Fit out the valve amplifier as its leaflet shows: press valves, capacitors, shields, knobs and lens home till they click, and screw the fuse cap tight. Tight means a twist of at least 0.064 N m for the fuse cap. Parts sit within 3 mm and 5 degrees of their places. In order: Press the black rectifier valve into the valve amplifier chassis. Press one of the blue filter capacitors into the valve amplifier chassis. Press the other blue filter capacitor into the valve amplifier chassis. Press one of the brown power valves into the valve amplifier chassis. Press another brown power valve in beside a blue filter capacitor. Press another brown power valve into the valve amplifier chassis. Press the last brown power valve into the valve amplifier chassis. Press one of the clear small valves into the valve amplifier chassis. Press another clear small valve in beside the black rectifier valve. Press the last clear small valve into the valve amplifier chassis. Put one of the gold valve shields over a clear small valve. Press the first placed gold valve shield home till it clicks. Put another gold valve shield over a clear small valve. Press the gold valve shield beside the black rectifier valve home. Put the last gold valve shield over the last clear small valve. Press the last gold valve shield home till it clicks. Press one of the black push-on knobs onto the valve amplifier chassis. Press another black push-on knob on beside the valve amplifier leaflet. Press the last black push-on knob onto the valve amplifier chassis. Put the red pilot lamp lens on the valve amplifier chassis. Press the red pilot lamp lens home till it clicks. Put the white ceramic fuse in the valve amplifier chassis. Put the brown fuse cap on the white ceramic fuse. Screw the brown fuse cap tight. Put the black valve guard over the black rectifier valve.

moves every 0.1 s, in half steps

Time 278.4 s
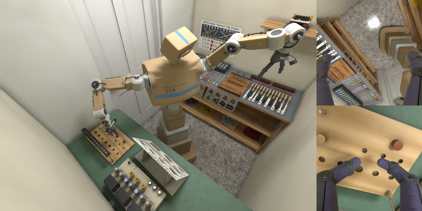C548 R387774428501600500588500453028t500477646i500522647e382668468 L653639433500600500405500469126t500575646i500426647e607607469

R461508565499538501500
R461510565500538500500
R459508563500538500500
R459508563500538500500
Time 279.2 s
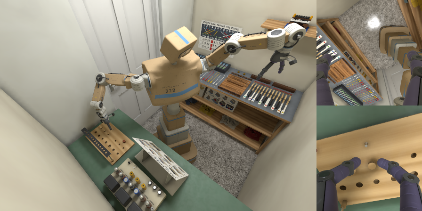C548 R370779453500600500551500414028t500477646i500522647e385669488 L653639434500600500405500469126t500575646i500426647e608608469

R459510563500538500500
R461508562499538501500
R462508563500538500500
R461508562500538500500
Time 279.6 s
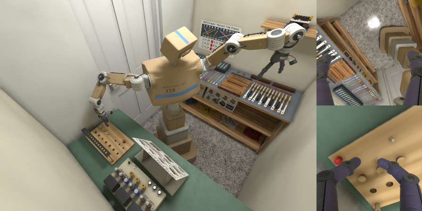C548 R361782466500600500525500403028t500477646i500522647e388672493 L653639433500600500405500469126t500575646i500426647e608608469

R461508562500536500500
R465506558500534503500
R472506548500530503500
R480504536501520501500
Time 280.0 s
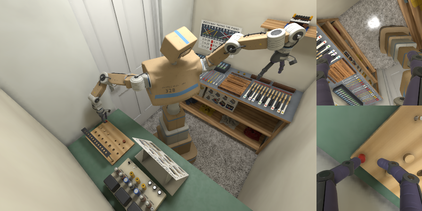C548 R354784477500600500500500400028t500477646i500522647e389675496 L653639433500600500405500469126t500575646i500426647e608608469

R488500522500512500500
R495498511500506500500
hold
hold
hold
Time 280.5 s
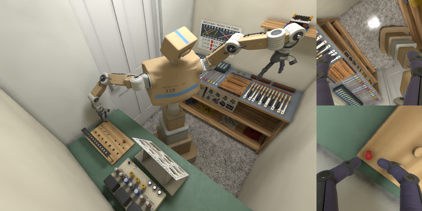C548 R352784480500600500495500400028t500477646i500522647e389676495 L653639433500600500405500469126t500575646i500426647e608608469

hold
R500498500
hold
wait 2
R500508503
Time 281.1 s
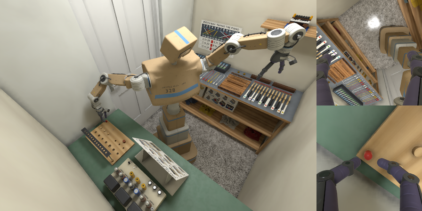C548 R352784480500600500495500400028t500477646i500522647e389676495 L653639433500600500405500469126t500575646i500426647e608608469

R499518504
R499528504
R500530503t500505500i500495500
R500524503
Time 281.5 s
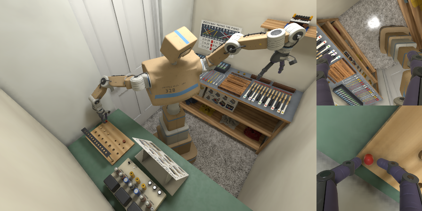C548 R351791480501600500495500400023t500480646i500520647e389681493 L653639433500600500405500469126t500575646i500426647e608608469

R500514503t500505500i500495500
Rt500505500i500495500
Rt500505500i500495500
Rt500499500i500498500
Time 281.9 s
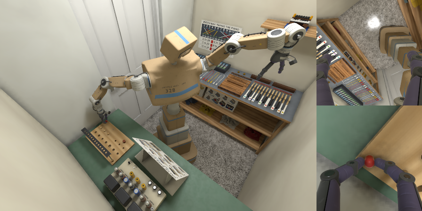C548 R351792480500600500495500400015t500484646i500516647e389683492 L653639433500600500405500469126t500575646i500426647e608608469

Rt500508497i500487495
Rt500517492i500475487
Rt500524488i500468481
R503496500i500469482
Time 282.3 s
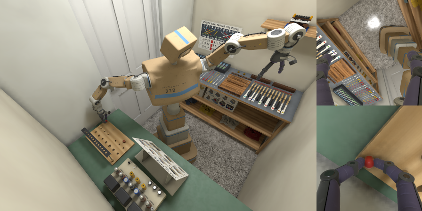C548 R351792480500600500495500400011t500486645i500513646e389683492 L653639433500600500405500469126t500575646i500426647e608608469

R504484496i500469483
R508474486500498500500
R520472456500494500500
R533478424500490500500
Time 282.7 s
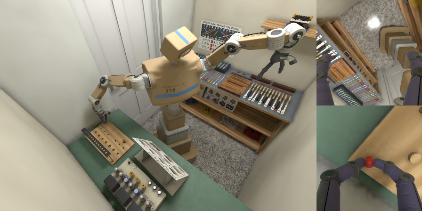C548 R354788473500600500497500400011t500486645i500513646e388680493 L653639434500600500405500469126t500575646i500426647e608608469

R541480404500486500500
R542482400500486500500
R548484397499486499500
R548484400499486499500
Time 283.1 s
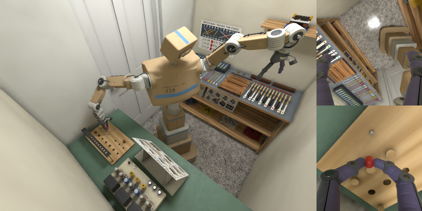C548 R363785452500600500507500400011t500486645i500513646e386678487 L653639433500600500405500469126t500575646i500426647e607608469

R552484401500486500500
R552484404500486500500e490510447
R554484405499486499500
R555482404499486499500
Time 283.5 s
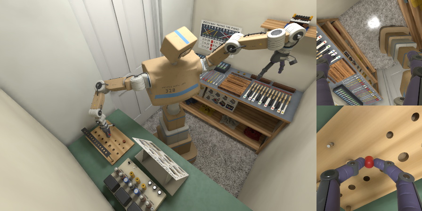C548 R374782432500600500517500402011t500486645i500513646e384679475 L653639433500600500405500469126t500575646i500426647e608607469

R558484406500486500500
R562484405500486500500
R562482408500486500500
R562480410499486499500e508464392 L502498504
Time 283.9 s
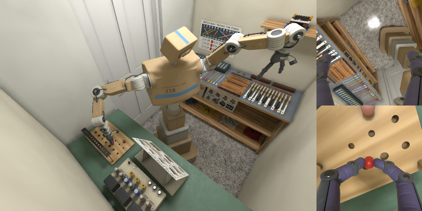C548 R387779412499600500527500404011t500486645i500513646e383677457 L653639433500600500405500469126t500575646i500426647e607607469

R567482412499486499500e518456382
R572484414500486500500
R572484414500484500500e539476394
R574482416499484499500e543492408 Le503508497
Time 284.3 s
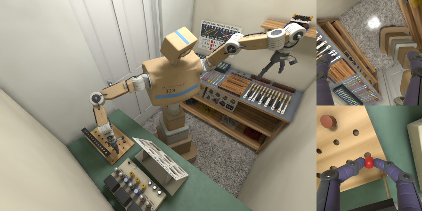C548 R401777393499600500538501407011t500486645i500513646e389669434 L653639433500600500405500469126t500575646i500426647e607608469

R574482419499486499500e546506422
R580484421500486497500e553508421
R578484423499486499500
R583484421499486499500
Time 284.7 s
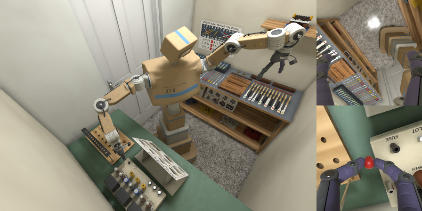C548 R417774376500600500547500412011t500486645i500513646e399670418 L653639433500600500405500469126t500575646i500426647e607607469

R577488427500486500500
R576492431500488500500
R562496446499490501500
R551500457497492500500
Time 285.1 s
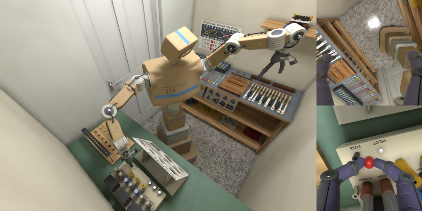C548 R432773363500600500554500416011t500486645i500513646e413672405 L654639433500600500405500469126t500575646i500426647e607607469

R535500472497494500500
R521498484
R511496494500498500500
hold
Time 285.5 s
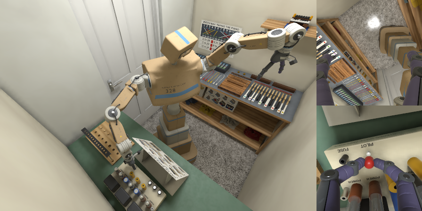C548 R436774359500600500556500417011t500486645i500513646e419673402 L653639433500600500405500469126t500575646i500426647e607607469

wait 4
R499496504
hold
hold
hold
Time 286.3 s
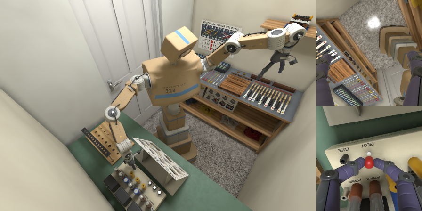C548 R436774360500600500556500417011t500486645i500513646e419673402 L653639433500600500405500469126t500575646i500426647e607607469

R500506503
R500516503
R500522503500500497500
R502520504
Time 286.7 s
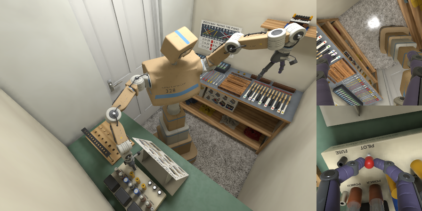C548 R435778359501600500556499417011t500486645i500513646e420675402 L654639433500600500405500469126t500575646i500426647e607607469

R500516503
R500514506
R500514503
R500514503
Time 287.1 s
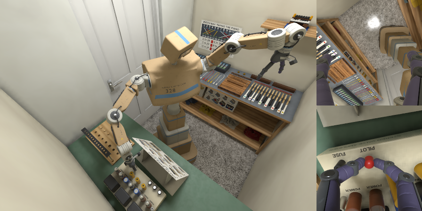C548 R435781360502600500556499417011t500486645i500513646e421677401 L653639433500600500405500469126t500575646i500426647e607607469

R502514504
R500510503
hold
hold
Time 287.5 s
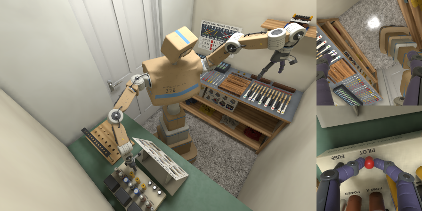C548 R436783360502600500556499417011t500486645i500513645e422679401 L654639434500600500405500469126t500575646i500426647e607607469

hold
R499500501t500517492i500476488
R499496501t500506498i500491497
Rt500499500i500501500
Rt500497500i500503500
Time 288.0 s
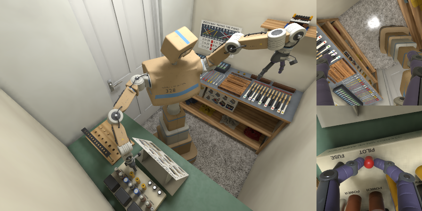C548 R436783360502600500556499417014t500484646i500515646e422679401 L654639433500600500405500469126t500575646i500426647e607607469

Rt500497500i500503500
hold
Rt500499500
Ri500501500
R502490504
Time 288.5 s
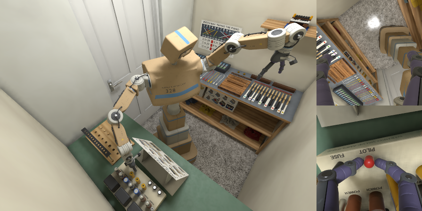C548 R435783360501600500556499417018t500482645i500517646e421679401 L653639433500600500405500469126t500575646i500426647e607607469

R502480504
R502472504i500501500
R502470504t500499500i500502500e497478500
R500476503t500498501
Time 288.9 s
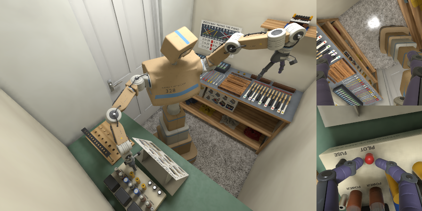C548 R435779360502600500556499417020t500482645i500518646e420675402 L653639433500600500405500469126t500575646i500426647e607607469

R500482503i500502501
hold
hold
hold
Rt500506500i500494500
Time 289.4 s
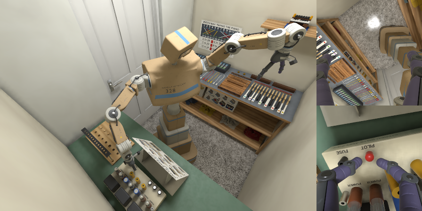C548 R435777360502600500556499417024t500480646i500520647e419674402 L653639433500600500405500469126t500575646i500426647e607607469

hold
Rt500506500i500494500
Rt500506500i500494500
Rt500506500i500494500
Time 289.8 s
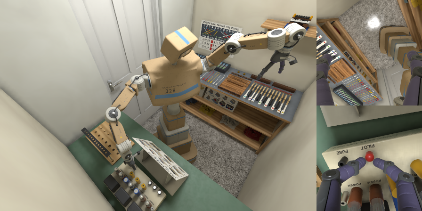C548 R435777360502600500556499417010t500487646i500514647e419674402 L653639433500600500405500469126t500575646i500426647e607607469

Rt500506500i500494500
Rt500506500i500494500
Ri500494500
R502498504t500510495i500485493
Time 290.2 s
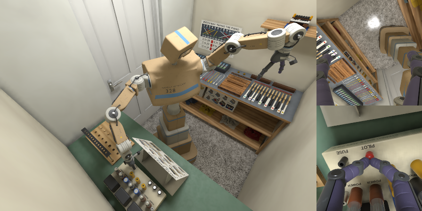C548 R435777360502600500556499417000t500494647i500508648e419674402 L653639433500600500405500469126t500575646i500426647e607607469

R502504504t500522487i500468480
R500512503t500516492i500477487
R501514501t500511494i500482491
R500518503t500504498i500493497
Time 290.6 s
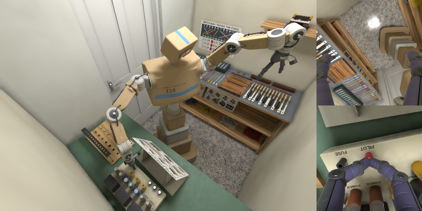C548 R436778360502600500556499417000t500495646i500505646e420675402 L654639434500600500405500469126t500575646i500426647e607607469

R499520504t500509495i500487494
R497520506t500516492i500481490
R497520506t500513495i500486495
Rt500508497i500492498
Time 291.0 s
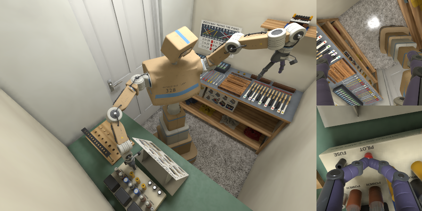C548 R436778360501600499556499417000t500493646i500504644e421676401 L654639434500600500405500469126t500575646i500426647e607607469

Rt500508498i500493499
hold
R497512506t500507498i500495499
R497500506t500500499i500502500
R489480512t500492500i500510502
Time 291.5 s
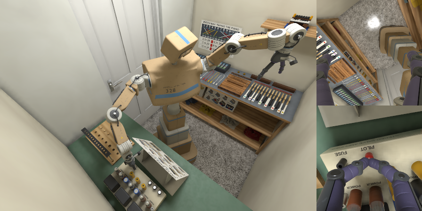C548 R436778360501600500556499417000t500492646i500506645e420675401 L654639433500600500405500469126t500575646i500426647e607607469

R475456523t500490500i500512502
R453454544i500509501
R434478564
R420500576500498500500
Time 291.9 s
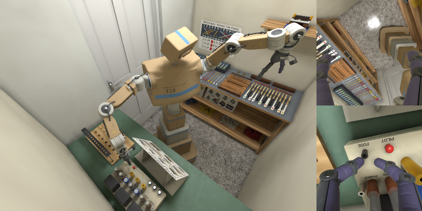C548 R425772369501600500556499417017t500483646i500516647e408671409 L653639434500600500405500469126t500575646i500426647e607607469

R420508579
R423508582
R426508584501498501500
R429510587
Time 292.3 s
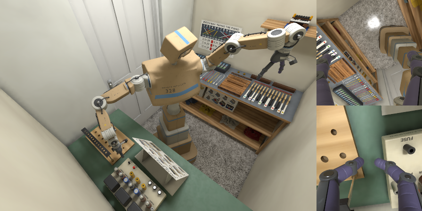C548 R408775385501600500557499418017t500483646i500517647e395671424 L653639433500600500405500469126t500575646i500426647e607607469

R433510591
R436508591
R439508594500498500500
R441508595
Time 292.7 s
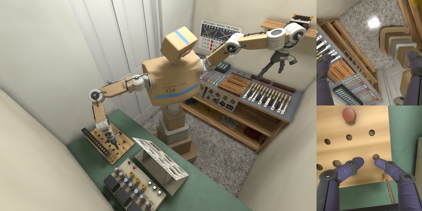C548 R395777404501600500558499418017t500483646i500517647e386669441 L653639433500600500405500469126t500575646i500426647e607607469

R445508596
R448508599e485492577
R452510600500498500500e490492578
R458510600
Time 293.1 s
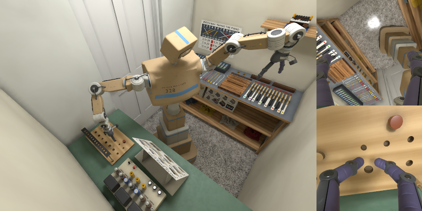C548 R384780424501600500559499419017t500483646i500517647e382667458 L653639433500600500405500469126t500575646i500426647e607607469

R459508605
R463508603
R469508600500498503500e503488561
R476506587e504492551
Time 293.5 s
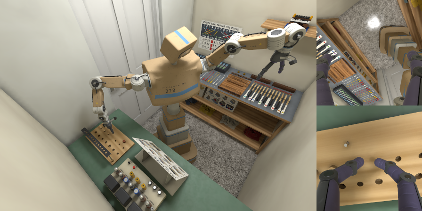C548 R376782445500600500559500420017t500483646i500517647e382664471 L653639433500600500405500469126t500575646i500426647e607608469

R481504573e506498547
R486502553e507504539
R491500536
R498498520
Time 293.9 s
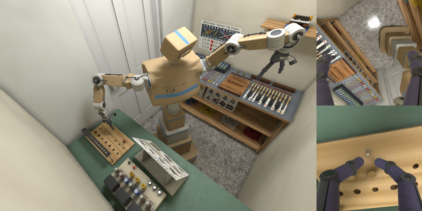C548 R373783454500600500560500420017t500483646i500517647e383664479 L653639433500600500405500469126t500575646i500426647e608608469

R500498508
hold
hold
hold
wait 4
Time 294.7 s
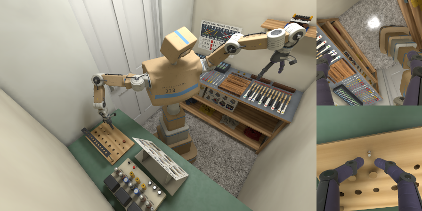C548 R373783455500600500559500420017t500483646i500517647e383664480 L653639433500600500405500469126t500575646i500426647e608608469

R501508501
R501518501
R501526501
R500530503t500506500i500495500e505540513
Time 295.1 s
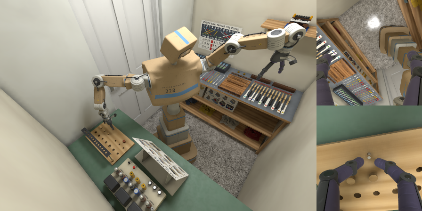C548 R373787455500600500559500420017t500483646i500517647e383667478 L653639433500600500405500469126t500575646i500426647e608608469

R502524504e509546531
R503514503t500506500i500495500e511538529
R502506504t500506500i500495500
Rt500506500i500495500
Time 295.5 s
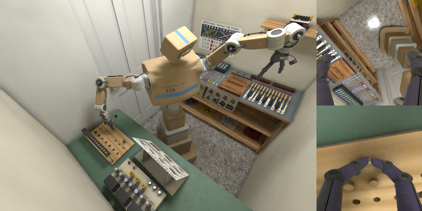C548 R373791455500600500559500420005t500490646i500511647e384674483 L653639434500600500405500469126t500575646i500426647e607607469

R501498501t500501500i500497500
Rt500504498i500493497
Rt500508495i500487493
Rt500512494i500483491
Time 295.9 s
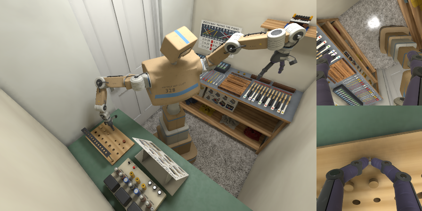C548 R373791455500600500559500420002t500492646i500510647e384674483 L653639433500600500405500469126t500575646i500426647e607607469

R501494501i500484492
R501482501
R501464501
R503434500
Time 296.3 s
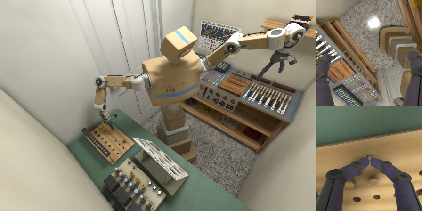C548 R373788455500600500559500420001t500492646i500510646e384672484 L653639433500600500405500469126t500575646i500426647e607607469

R504414490
R511430456
R519460416
R527480393e485514428
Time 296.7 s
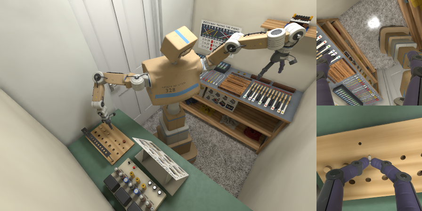C548 R376775446499600500560500420001t500492646i500510646e383663481 L654639434500600500405500469126t500575646i500426647e607607469

R532486390
R538488393
R542488397
R548486397499500499500
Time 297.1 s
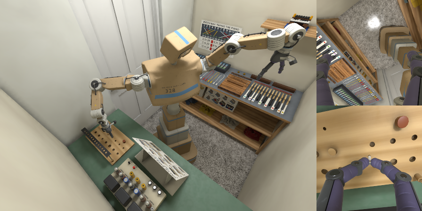C548 R383773423500600500559500420001t500492646i500510646e382666464 L653639433500600500405500469126t500575646i500426647e607608469

R551486402
R555488404
R561488403
R564488409
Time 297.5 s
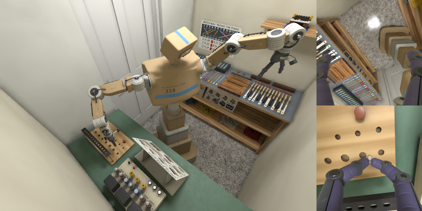C548 R394771402500600500559500420001t500492646i500510646e385668445 L653639433500600500405500469126t500575646i500426647e607607469

R568486413
R572486414
R577486418e548500405
R578488423
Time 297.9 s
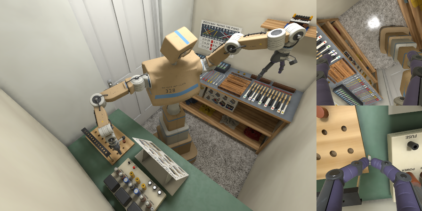C548 R409769384500600500559500420001t500492646i500510646e393670427 L653639433500600500405500469126t500575646i500426647e607607469

R574486430
R565490446
R551492460
R535494475
